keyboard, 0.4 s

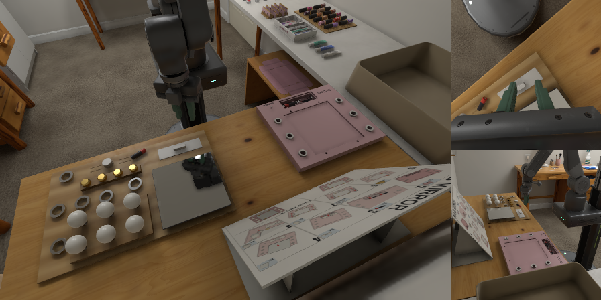R -129 438 449, 1 100 1, 98 -1 -20, 30. Base. Camera 553, -2 81 59, 100 3 0

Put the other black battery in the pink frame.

> a90 f12 s38 e28
